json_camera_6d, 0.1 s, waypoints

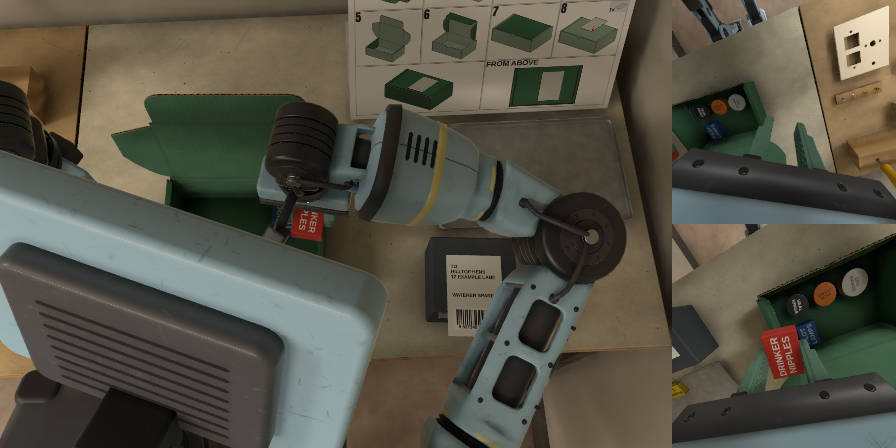R -35 -13 901, 0 34 94, -99 -16 6, 41. L -325 -24 836, 2 33 94, -87 -46 18, 30. Base. Camera 978, -1 -33 -94
{"right": {"position": [-0.035, -0.013, 0.901], "rotation": [-0.168, 0.928, -0.334, -0.986, -0.157, 0.061], "gripper": 0.041}, "left": {"position": [-0.325, -0.024, 0.836], "rotation": [-0.496, 0.823, -0.277, -0.868, -0.463, 0.179], "gripper": 0.030}, "base": [0.000, 0.000, 0.000]}

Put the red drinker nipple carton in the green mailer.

{"right": {"position": [-0.124, -0.031, 0.907], "rotation": [-0.059, 0.940, -0.337, -0.998, -0.054, 0.025], "gripper": 0.035}, "left": {"position": [-0.325, -0.024, 0.836], "rotation": [-0.484, 0.830, -0.276, -0.875, -0.449, 0.182], "gripper": 0.030}, "base": [0.000, 0.000, 0.000]}
